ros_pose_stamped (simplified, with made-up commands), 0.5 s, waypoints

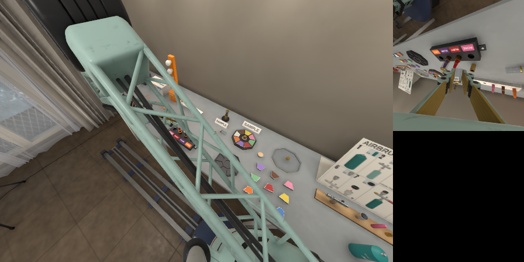R 462 623 115, 45 -62 -64, 65 72 -23, 23. Base. Camera 45 243 767, 53 27 -81, 45 -89 0
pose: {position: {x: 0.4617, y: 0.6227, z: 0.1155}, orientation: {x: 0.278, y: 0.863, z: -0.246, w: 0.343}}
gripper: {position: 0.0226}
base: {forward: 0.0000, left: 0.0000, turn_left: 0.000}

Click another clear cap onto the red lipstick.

pose: {position: {x: 0.4527, y: 0.5947, z: 0.1229}, orientation: {x: 0.294, y: 0.791, z: -0.185, w: 0.503}}
gripper: {position: 0.0000}
base: {forward: 0.0000, left: -0.0002, turn_left: 0.000}
